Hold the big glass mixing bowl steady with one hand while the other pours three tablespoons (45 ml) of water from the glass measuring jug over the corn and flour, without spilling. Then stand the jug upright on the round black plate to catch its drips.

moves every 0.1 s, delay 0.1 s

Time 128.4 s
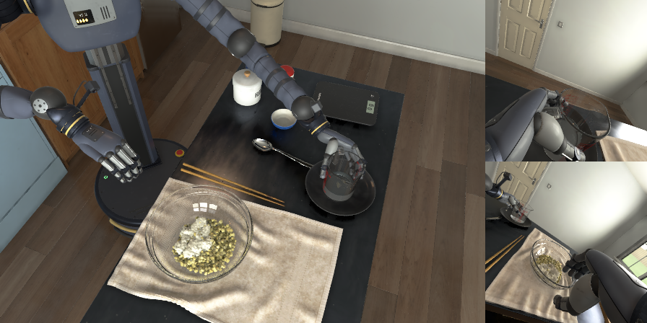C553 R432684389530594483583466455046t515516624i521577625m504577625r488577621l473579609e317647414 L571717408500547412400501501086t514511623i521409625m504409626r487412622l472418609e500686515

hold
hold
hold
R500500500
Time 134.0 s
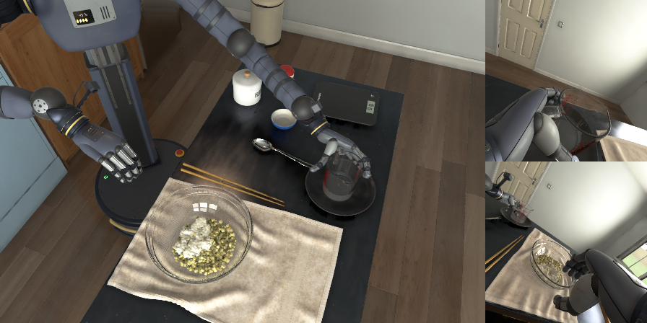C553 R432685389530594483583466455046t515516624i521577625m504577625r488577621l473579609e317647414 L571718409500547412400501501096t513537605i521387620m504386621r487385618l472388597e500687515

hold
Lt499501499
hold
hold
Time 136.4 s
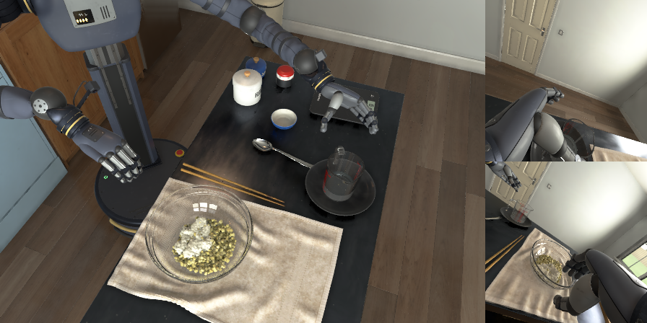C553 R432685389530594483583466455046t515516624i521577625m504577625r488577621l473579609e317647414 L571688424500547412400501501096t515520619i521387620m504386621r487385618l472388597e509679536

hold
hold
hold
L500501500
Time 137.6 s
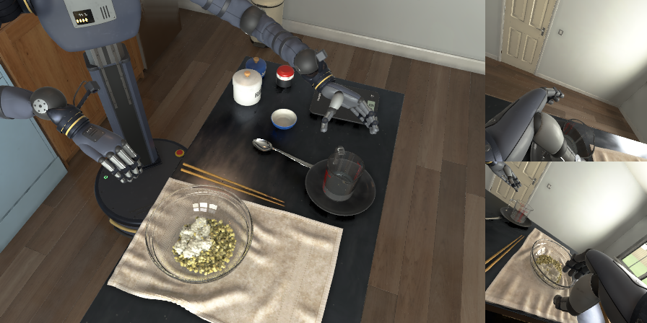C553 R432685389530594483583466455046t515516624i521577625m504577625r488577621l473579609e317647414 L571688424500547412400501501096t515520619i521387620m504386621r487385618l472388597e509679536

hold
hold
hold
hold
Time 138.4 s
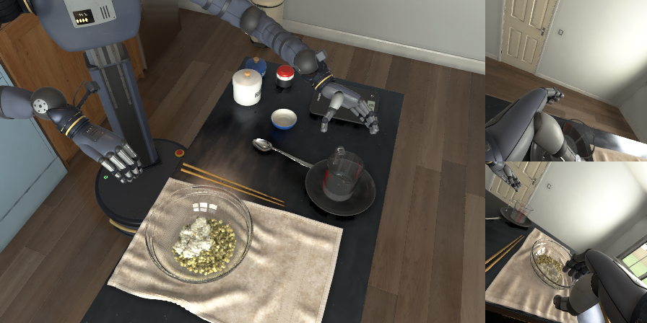C553 R432685389530594483583466455046t515516624i521577625m504577625r488577621l473579609e317647414 L571688424500547412400501501096t515520619i521387620m504386621r487385618l472388597e509679536

done
